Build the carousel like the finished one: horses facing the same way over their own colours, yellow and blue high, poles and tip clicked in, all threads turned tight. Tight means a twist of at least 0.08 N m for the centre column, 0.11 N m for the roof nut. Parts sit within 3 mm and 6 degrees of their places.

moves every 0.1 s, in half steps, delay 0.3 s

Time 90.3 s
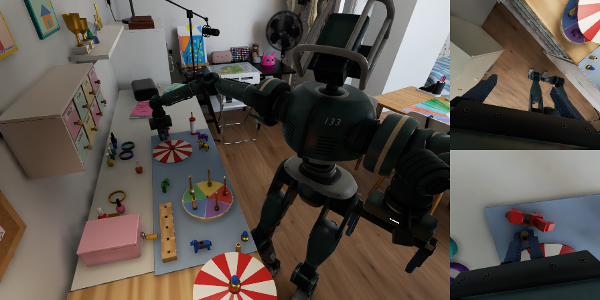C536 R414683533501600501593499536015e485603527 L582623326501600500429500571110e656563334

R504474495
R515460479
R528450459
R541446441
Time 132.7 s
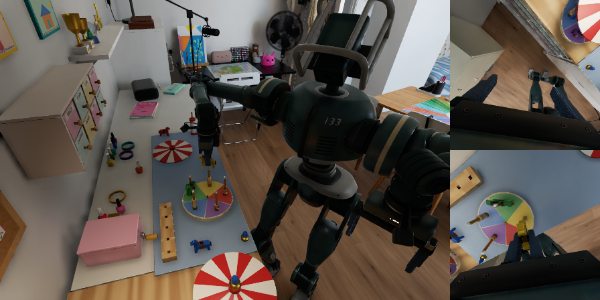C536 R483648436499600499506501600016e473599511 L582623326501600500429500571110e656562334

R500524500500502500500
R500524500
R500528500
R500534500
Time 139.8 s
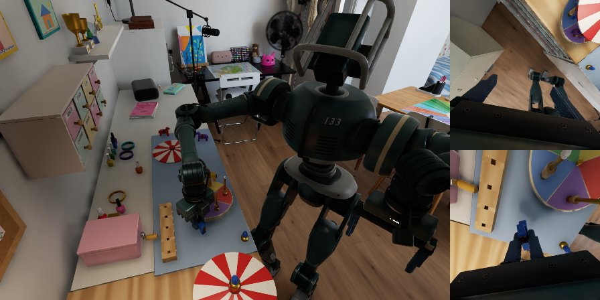C536 R478663376500600500574500568016e466606451 L582623327501600500429500571110e656562334

R496482519501570502500
R496480519500572500500
R496480519500572500500
R496482519500572500500
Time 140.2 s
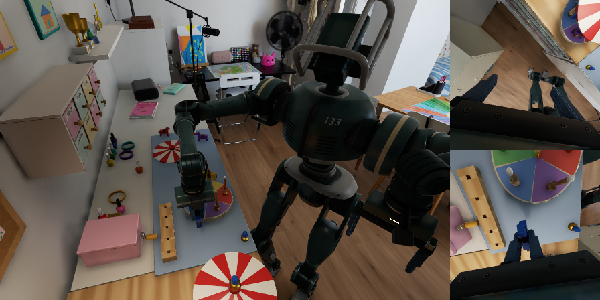C536 R477659380500600500598499520016e465605455 L582623326501600500429500571110e656562334

R494484520501572502500e496486519
R495482522501572502500
R495482522500572500500
R497482521500572500500
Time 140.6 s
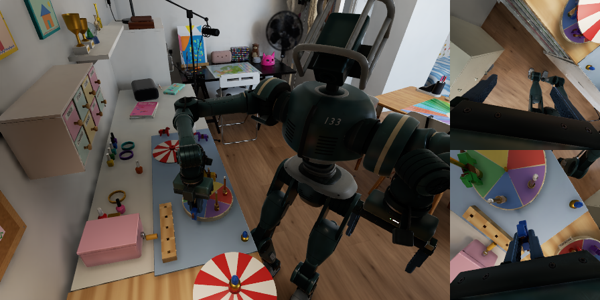C536 R476655385501600499594499467016e464603459 L582623326501600500429500571110e656562334

R494484520502572499500
R494482520502572499500
R495484522501572502500
R495484522501572502500
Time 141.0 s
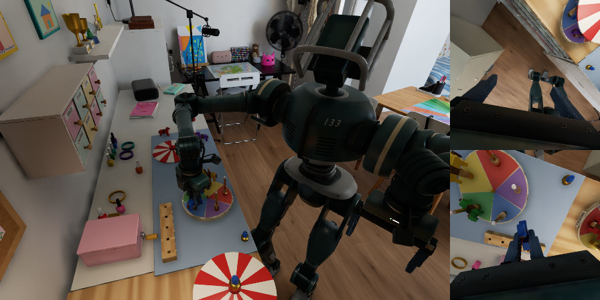C536 R475651389500600499564499423016e463601464 L582623326501600500429500571110e656563334

R495484522500572500500
R495484522500572500500
R494486525501570502500
R494488528501568502500
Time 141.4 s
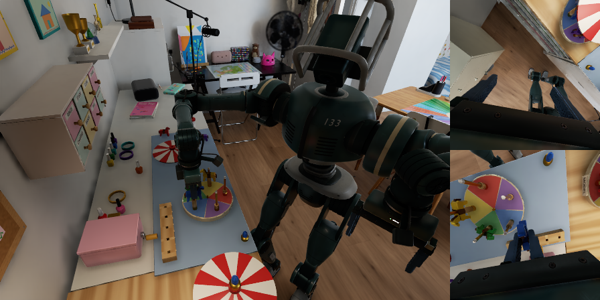C536 R474647394500600499515499401016e463600469 L582623326501600500429500571110e656563334

R491490531500566500500e501488532
R492500533500552500500
R493510530500538500500
R497522518500520500500
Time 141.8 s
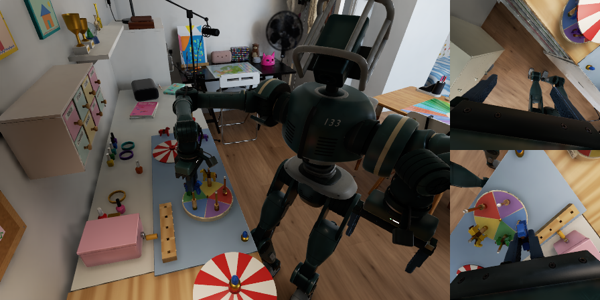C536 R472644399499600499463499407016e463599474 L582623326501600500429500571110e656563334

R499526506
R500518500
R500506500500500500500
hold
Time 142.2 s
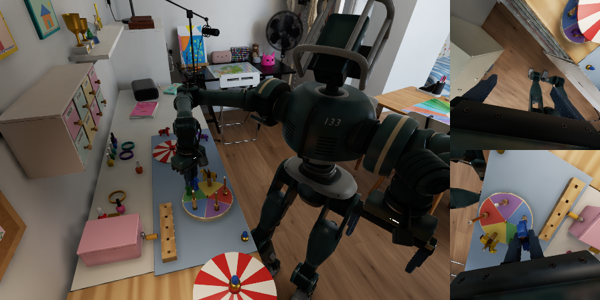C536 R471645405499600499438499422016e463599481 L582623327501600500429500571110e656563334

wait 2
R500504500
R500512500500502500500
R501520502
R501526502
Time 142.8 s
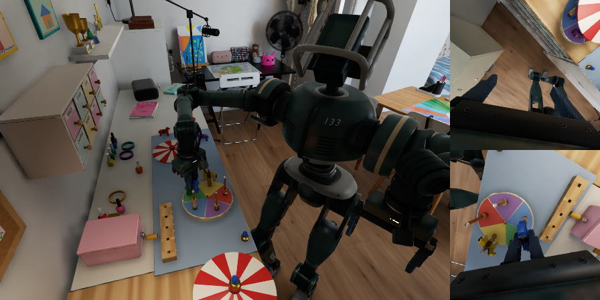C536 R471648405499600499437499422016e463600481 L582623326501600500429500571110e656563334

R500526500
R500524500
R500526500
R500532500
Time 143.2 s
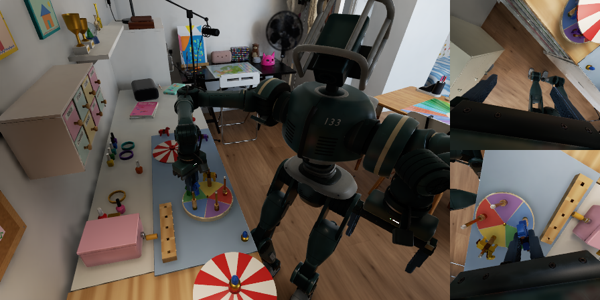C536 R471652406499600499436499423016e463601481 L582623326501600500429500571110e656563334

R500538500
R500542500
R500534500
R500520500
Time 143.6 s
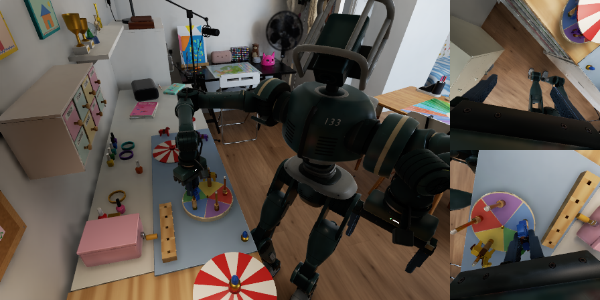C536 R471657405499600499436499423016e463603481 L582623326501600500429500571110e656563334

R500508500
hold
hold
R500500500500500500512
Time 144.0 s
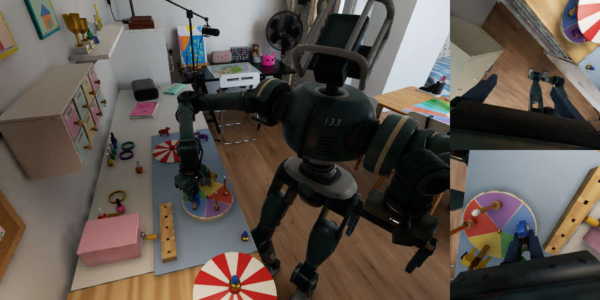C536 R471665405499600499436499423016e463606481 L582623326501600500429500571110e656563334

hold
hold
hold
R500494500
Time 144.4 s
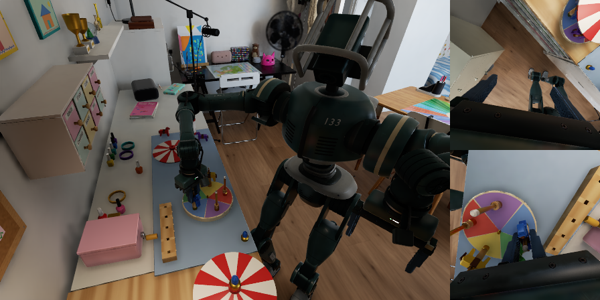C536 R471665405499600499436499423026e463606481 L582623326501600500429500571110e656563334

R500480500
R499458498500500500507
R499436498
R499432506
R492444517
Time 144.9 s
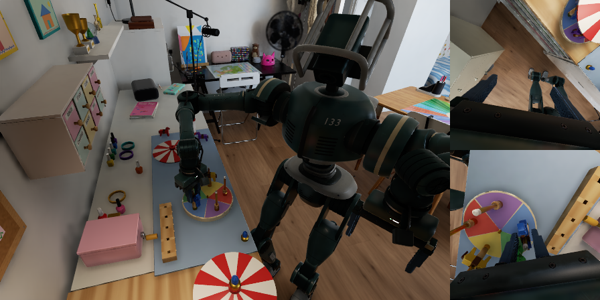C536 R471665405499600499436499423028e463606481 L582623326501600500429500571110e656563334

R483464541
R472482569500496500500e514490571
R463492589500494500500e522492588
R460500598502490499500e529496592
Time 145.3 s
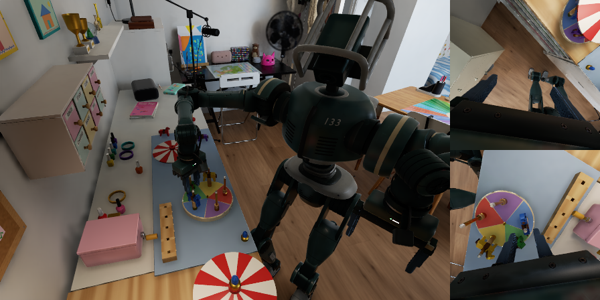C536 R470651407499600499436498423035e463601483 L582623326501600500429500571110e656563334

R459504601502486499500
R459504604500484500500
R459504604500484500500
R459506601502484499500
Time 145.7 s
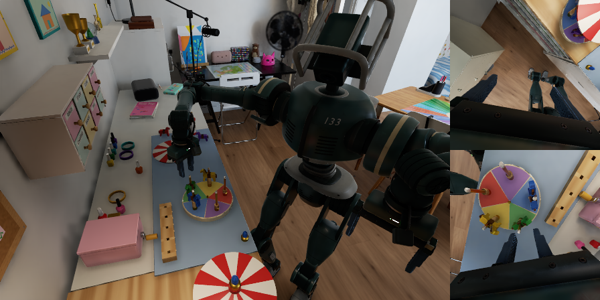C536 R463648425499600499440499420035e468600500 L582623327501600500429500571110e656563334

R459510601502482499500
R458510602500482500500
R458510602500482500500
R459510601500482500500
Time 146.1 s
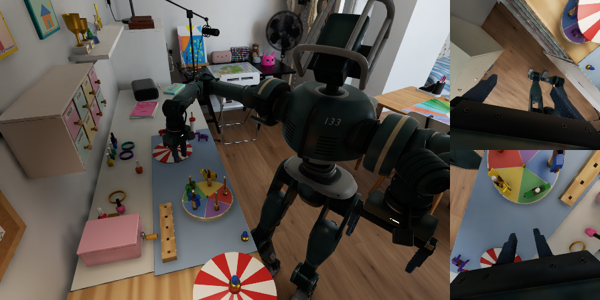C536 R454649447500600499450499413035e478600519 L582623327501600500429500571110e656563334

R459510601500484500500
R458512602503484501500
R458512602503482501500e530502526
R459514601500482500500e525506522
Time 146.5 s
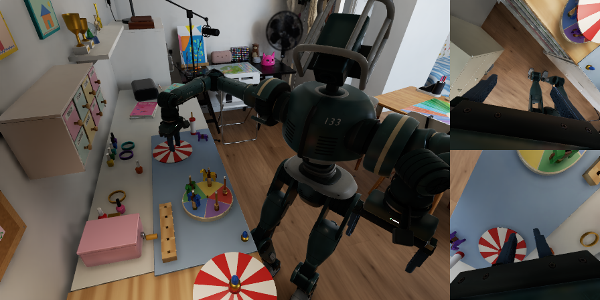C536 R444652469500600499462499408035e488600531 L582623326501600500429500571110e656563334

R459514601500482500500
R458514602501482502500
R460516603501482502500
R459516601500482500500
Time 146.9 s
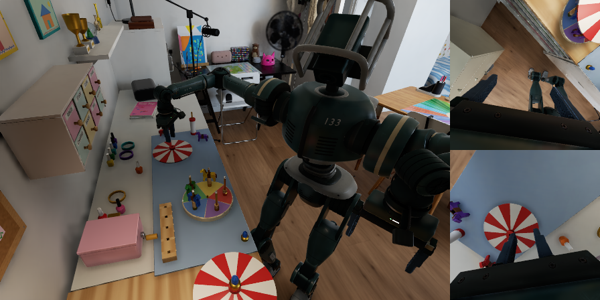C536 R435654491500600499474499403035e495600536 L582623326501600500429500571110e656563334

R459518601502484499500
R458520599501484502500
R459522596501486502500
R460524595501490502500
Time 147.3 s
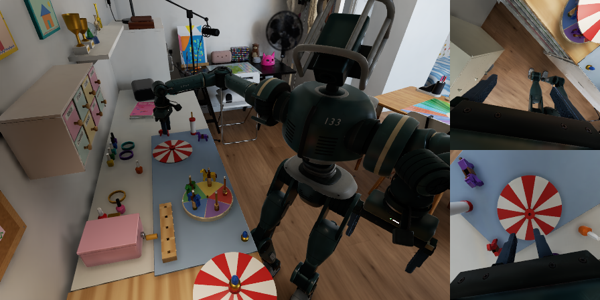C536 R426658513500600499487499401035e497599538 L582623326501600500429500571110e656563334

R464530579500494500500
R476534555
R484542531503498501500
R494552513
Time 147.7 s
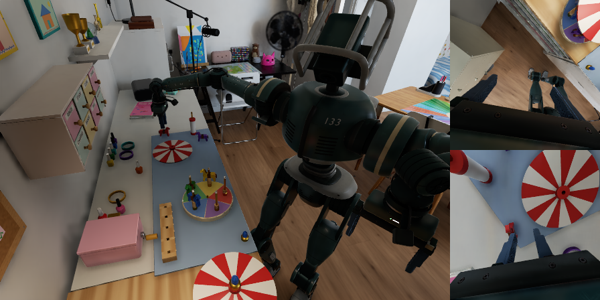C536 R418662532500600499496499400035e492600534 L582623327501600500429500571110e656563334

R498554501
R499542498
R497526499
hold
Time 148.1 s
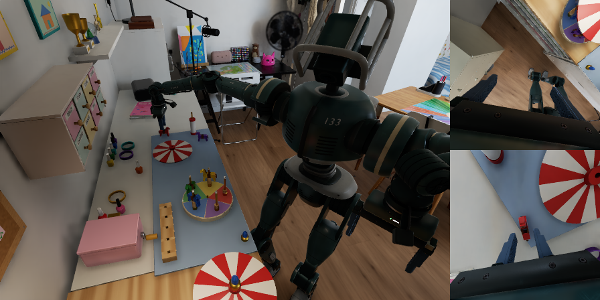C536 R413670543500600500498500400035e485601528 L582623326501600500429500571110e656563334

R500502500
hold
hold
hold
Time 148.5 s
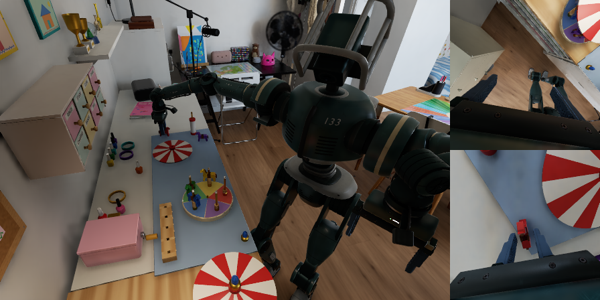C536 R413678543500600500498500400035e483603526 L582623326501600500429500571110e656563334

R502502499498502501500
R504506500498502501465
hold
hold
hold
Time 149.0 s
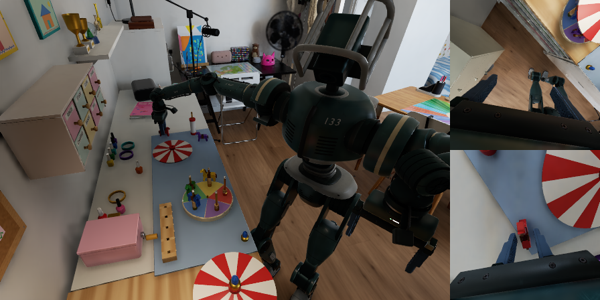C536 R413678543500600500498500400035e484603526 L582623326501600500429500571110e656563334

hold
hold
hold
hold
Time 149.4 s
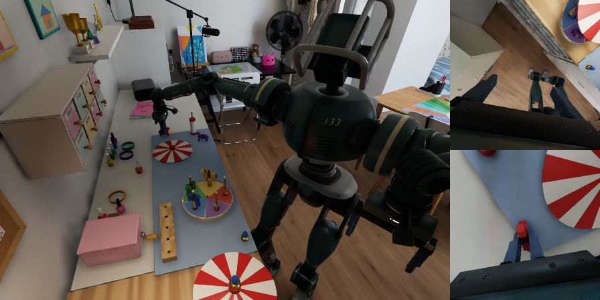C536 R414679543500600500497500400016e484603526 L582623326501600500429500571110e656563334

R502488496
R507476489
R524468466500496500500
R539464442500492500500e557490549 Le500500500
R551460426500482500500e560494547
R554462417499474498500e554496537
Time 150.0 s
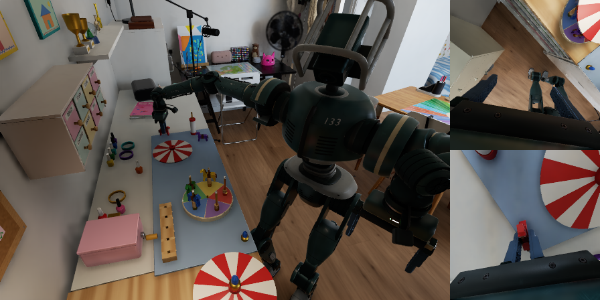C536 R414677542500600500497500400016e486602528 L582623326501600500429500571110e656563334

R552468418499466498500
R550472422499462498500
R548474425499462498500
R548476425499462498500
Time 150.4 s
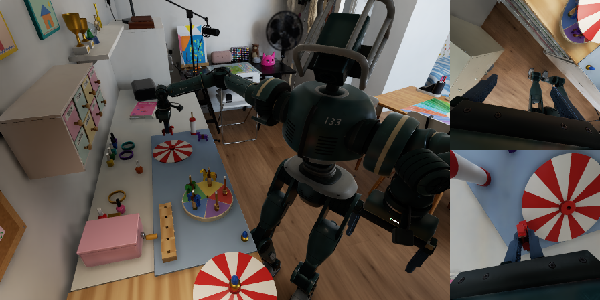C536 R423669530499600500507500400016e498599538 L582623327501600500429500571110e656562334

R547476424499460498500
R545476425499460498500e508504505
R546478426499462498500
R546478426499462498500
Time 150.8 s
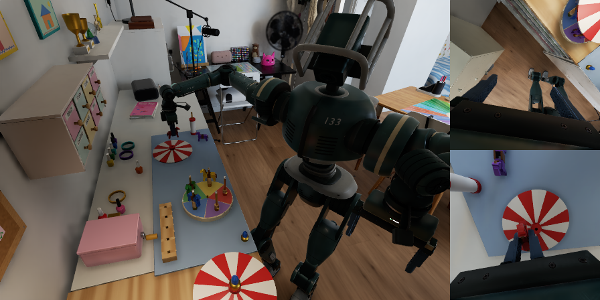C536 R435662511499600500537501407016e504598542 L582623327501600500429500571110e656562334

R547480428499462498500
R549480427499462498500
R549478427499462498500
R549480427500462500500e479506489
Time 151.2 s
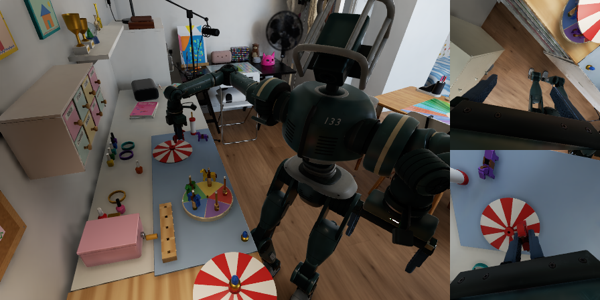C536 R445657495499600500562501422016e505598542 L582623327501600500429500571110e656562334

R552482428500462500500e474508485
R552480428499462498500e467508481
R553480429499462498500
R553482429500462500500
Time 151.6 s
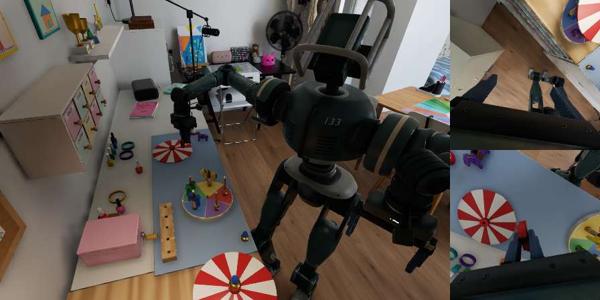C536 R456652479499600500582501443016e501598540 L582623326501600500429500571110e656563334

R554484431500462500500
R554484431499462498500
R554484431499464498500
R554486428499464498500
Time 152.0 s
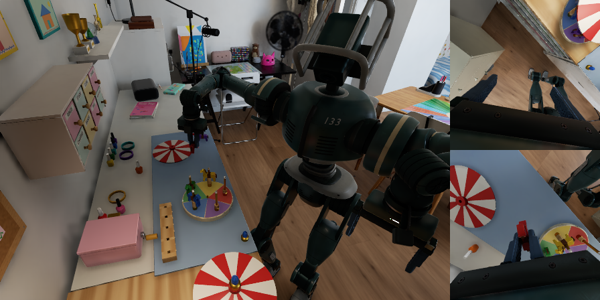C536 R468648464498600500595501469016e493599535 L582623327501600500429500571110e656562334

R557486425499462498500
R558488424500462500500
R562492419498468501500e439496399 Le500500500
R561496417497474499500e447494392
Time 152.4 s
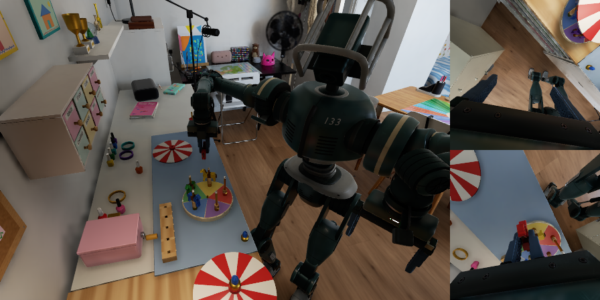C536 R480645449499600499600501497016e481600524 L582623327501600500429500571110e656562334

R553504427499484498500e459498396
R541516444500492500500e473504418
R523526469
R508528490
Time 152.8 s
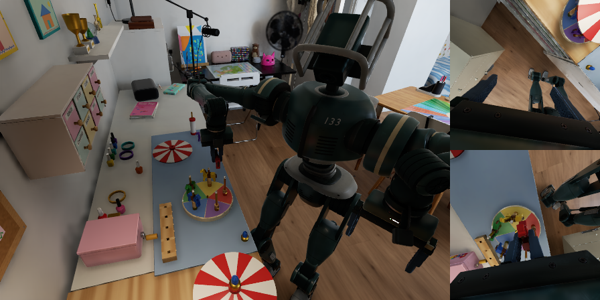C536 R493643431499600499598502522016e468599502 L582623326501600500429500571110e656562334

R500516500499500498500
hold
R500500500
hold
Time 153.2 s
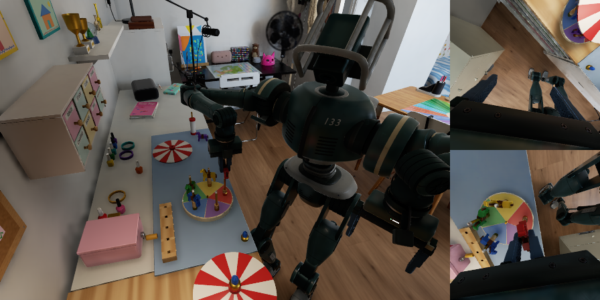C536 R499648424499600499597502525016e465601490 L582623326501600500429500571110e656563334

hold
R500506500
R499514498
R499522498
R500524500
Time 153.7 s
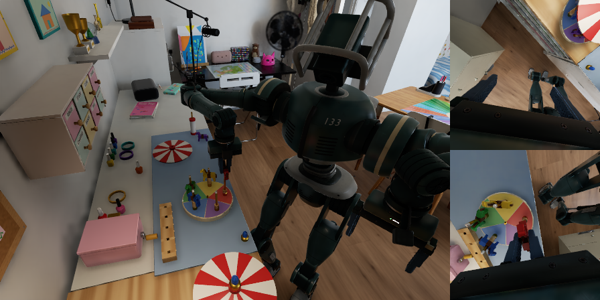C536 R499648424499600499597501525016e465601491 L582623326501600500429500571110e656563334

R500524500
R500524500
R498528501
R500532500500502500500
